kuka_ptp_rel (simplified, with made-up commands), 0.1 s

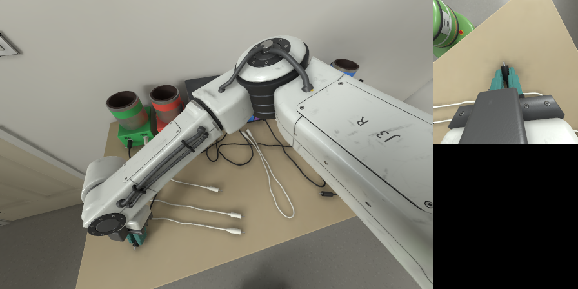R joints -1 90 -113 111 100 -54 -53, 592 385 18, -35 14 -93, 38 92 0, 15. Torso joints 436. Base. Head -14 54. Camera 513 177 497, 56 -15 -81, -25 -97 0

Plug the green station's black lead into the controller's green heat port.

PTP_REL {A1 0.75, A2 1.02, A3 0.92, A4 0.86, A5 0.96, A6 -0.56, A7 0.15}
GRIP(0.5)
